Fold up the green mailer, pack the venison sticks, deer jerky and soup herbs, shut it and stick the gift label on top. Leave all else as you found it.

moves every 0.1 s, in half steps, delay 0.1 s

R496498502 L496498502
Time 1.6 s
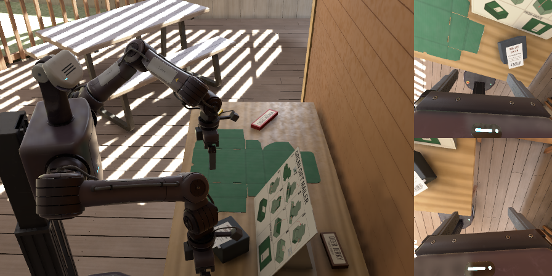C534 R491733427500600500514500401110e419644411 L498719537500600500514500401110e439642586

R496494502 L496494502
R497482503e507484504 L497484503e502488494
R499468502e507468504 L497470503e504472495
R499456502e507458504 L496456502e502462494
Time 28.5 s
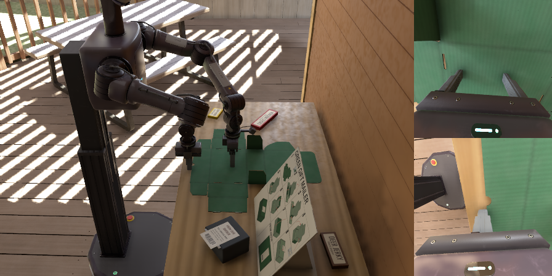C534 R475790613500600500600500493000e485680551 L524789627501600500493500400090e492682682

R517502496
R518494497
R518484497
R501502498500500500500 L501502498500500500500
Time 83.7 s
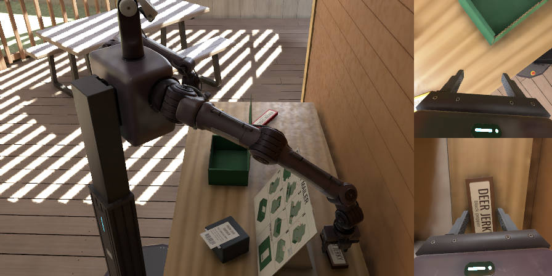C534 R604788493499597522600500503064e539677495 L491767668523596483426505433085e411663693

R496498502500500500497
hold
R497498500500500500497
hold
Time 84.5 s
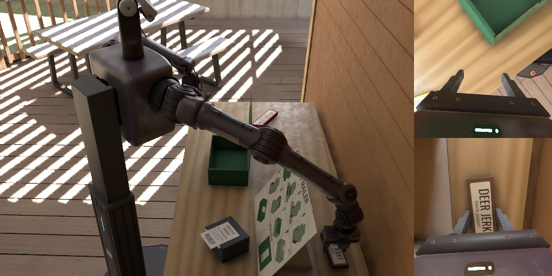C534 R604788493499598522600500503055e539677495 L491767668523596483426505433085e411663693

R497464500501500498497
R497432500
R494416500500500500497
R493420502
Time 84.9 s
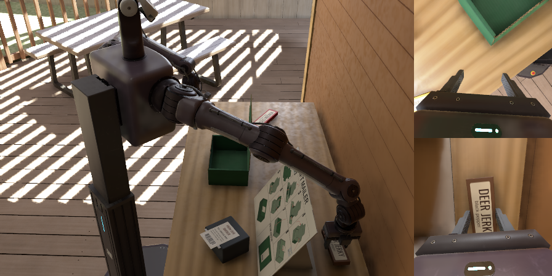C534 R604781493500597523600500503055e538671491 L491767667523596483426505433085e411663693

R496450502
hold
hold
hold
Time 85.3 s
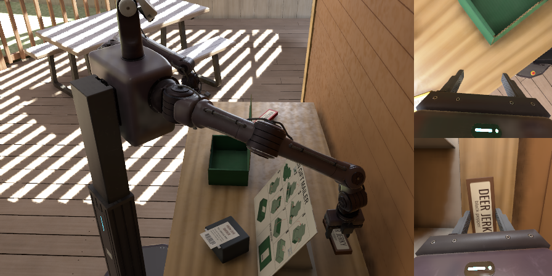C534 R604770493499598522600500503055e536666487 L490767668523596483426505433085e411663693

R502464535501498498500
R508432572501496498500
R510418584504494498500
R509422586503494500500
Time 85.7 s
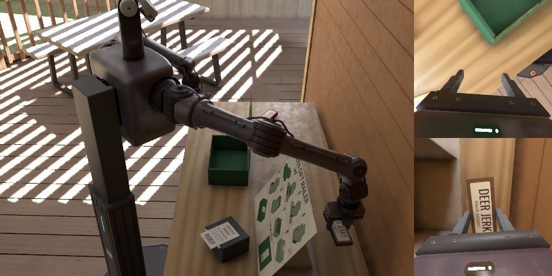C534 R605764500499597523600499505055e536663486 L491767667523596483426505433085e411663693

R507424585503494500500
R503426583504494498500
R496426583506494500500e508474515
R487424583506492500500
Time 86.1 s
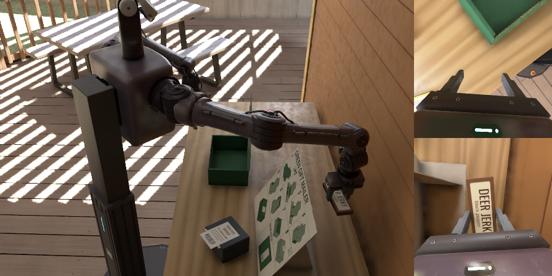C534 R607747519499597525600498509055e537659488 L491767668523596483426505433085e411663693

R482424584506492500500
R476428584506492500500
R469430584506492500500
R462430583507490501500
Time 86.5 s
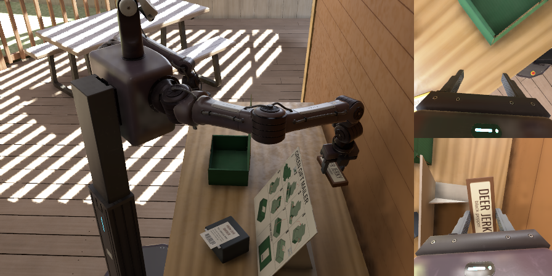C534 R604731537498596529599497515055e537654489 L491767668523596483426505433085e411663693

R452432579507490501500
R443436577507490501500e499476504
R434442572507488501500e496476499
R426444569508488499500e497486500
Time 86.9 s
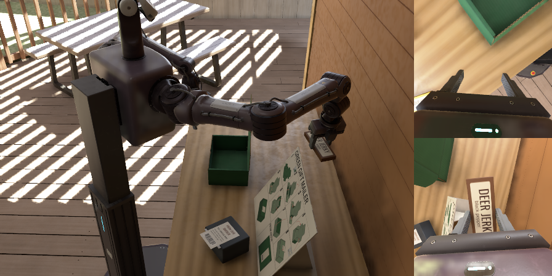C534 R595717555496594533598497522055e537650489 L491767667523596483426505433085e411663693

R419448565509488502500
R414452559509486502500
R410456555507486501500
R405458551507484501500
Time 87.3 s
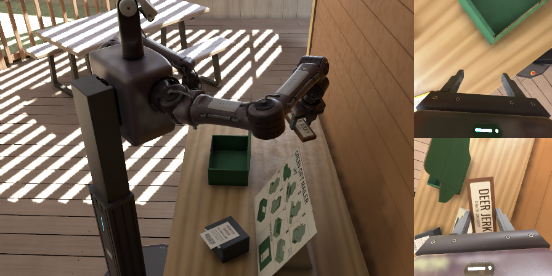C534 R578706569492592538595495531055e535649487 L491767668523596483426505433085e411663693

R400462544506482500500
R397466539503482500500
R395472532498482499500e502482507
R391480524494480498500e501466514
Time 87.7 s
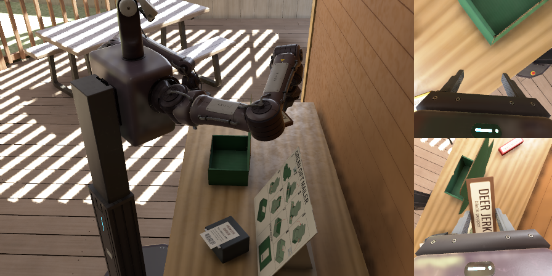C534 R557698579488591540590493542055e534648486 L491767668523596483426505433085e411663693

R388490515487478497500e502450520
R387502507483478496500e503442531
R389516498478482495500e505442538
R399522493475484495500e507440548
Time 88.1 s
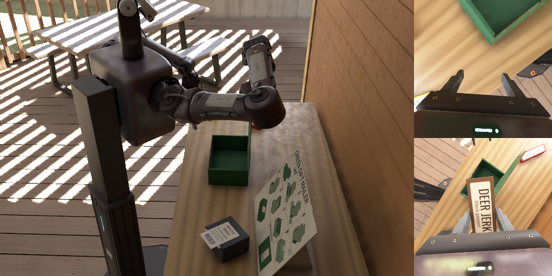C534 R533696583486594529582495556055e534639489 L491767668523596483426505433085e411663693

R438516493484490497500e503458534
hold
hold
R500498497
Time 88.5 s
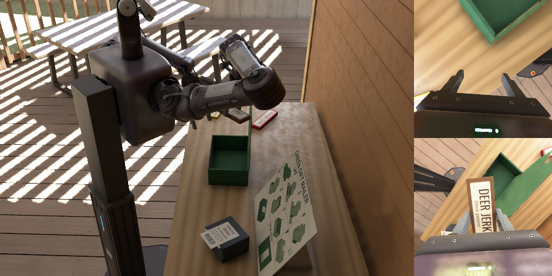C534 R519700582487598517578500562055e534631495 L490767668523596482426505433085e411663693

hold
B500504496
B501510488
B501518480
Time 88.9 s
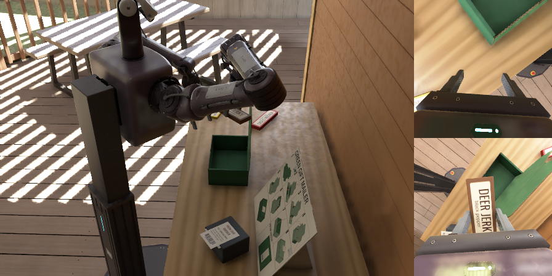C534 R519700582486598517578500562055e534631495 L491767668523596483426505433085e411663694

B502525472
B502532465
B503538458
B504544451
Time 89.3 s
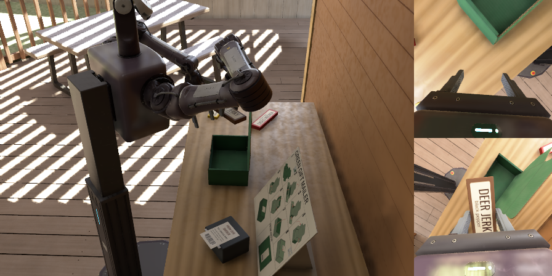C534 R515700583488598518583500556055e522631495 L494767671521596481421505439085e416663703

B505549445
B505553440
B506557436
B507560433
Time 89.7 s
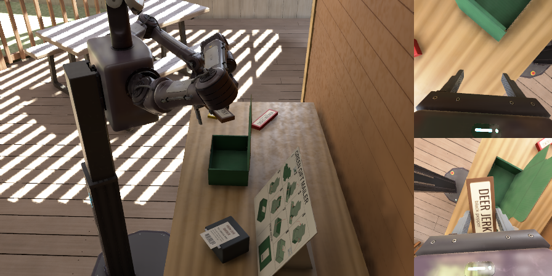C534 R506700586491598520591500541055e499631499 L499767676518596478412505453085e429663721

B507562430
B507563428
B508564427
B508564428
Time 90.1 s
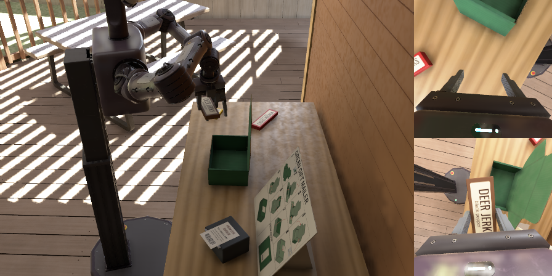C534 R496699593496598522598500521055e470631508 L509767682513596474404505473085e449663741

B507563429
B507561431
B506558434
B506555438
